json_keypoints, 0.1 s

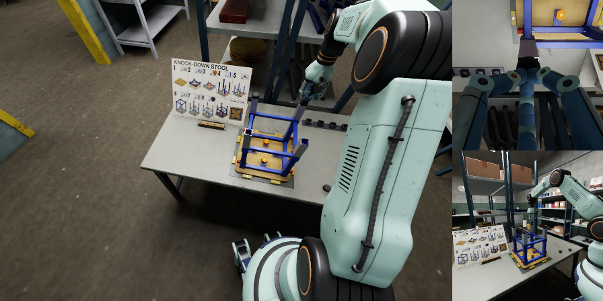R 519 -246 325, 0 1 -100, 82 58 0, 0, tips 0 -8 145, 5 2 145, -6 2 145. Base. Camera 43 195 783, 54 -12 -84, -21 -98 0
{"arm": {"points": [519.9, -248.0, 445.0, 511.3, -252.2, 325.0, 527.6, -240.7, 325.1], "thumb": [0.0, -7.7, 145.0], "index": [5.1, 2.4, 145.2], "middle": [-5.9, 2.0, 145.2]}, "base": [0.0, 0.0, 0.000]}

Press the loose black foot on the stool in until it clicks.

{"arm": {"points": [486.0, -267.2, 450.0, 459.7, -283.1, 329.9, 511.5, -248.3, 330.2], "thumb": [0.0, -29.7, 146.0], "index": [27.1, 15.4, 146.2], "middle": [-27.9, 16.0, 146.2]}, "base": [-0.1, 0.0, 0.000]}
